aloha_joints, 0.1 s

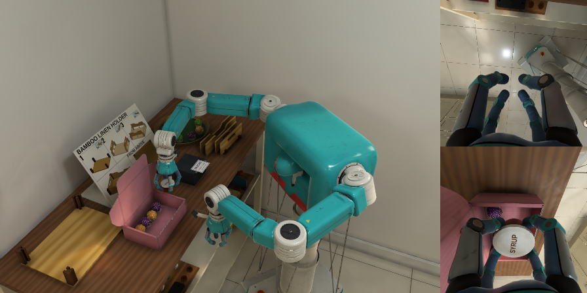R joints 80 55 -70 87 -87 81 141, 539 -236 142, 8 11 -99, 5 99 11, 42, tips 0 -27 123, 28 0 123, 0 28 123, -28 0 123. L joints 81 33 -72 91 -95 89 -16, 458 75 98, 0 0 -100, 0 -100 0, 26, tips 0 20 123, 19 0 123, 0 -19 123, -19 0 123. Torso joints 453. Base. Camera 861 974 1261, -34 -73 -60, -90 43 -2
[1.417, 0.572, -1.255, 1.594, -1.653, 1.552, -0.279, 0.20, 0.000, 0.020, 0.123, 0.019, 0.000, 0.123, 0.000, -0.019, 0.123, -0.019, 0.000, 0.123, 1.395, 0.967, -1.228, 1.518, -1.525, 1.420, 2.456, 0.33, 0.000, -0.027, 0.123, 0.028, 0.000, 0.123, 0.000, 0.028, 0.123, -0.028, 0.000, 0.123, 0.453, 0.000, 0.000, 0.000]

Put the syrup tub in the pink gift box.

[1.417, 0.571, -1.255, 1.594, -1.652, 1.552, -0.279, 0.21, 0.000, 0.020, 0.124, 0.020, 0.000, 0.123, 0.000, -0.020, 0.123, -0.020, 0.000, 0.123, 1.435, 0.807, -1.235, 1.306, -1.535, 1.416, 2.424, 0.21, 0.000, -0.020, 0.120, 0.018, 0.000, 0.119, 0.000, 0.016, 0.119, -0.017, 0.000, 0.119, 0.453, 0.000, 0.000, 0.000]
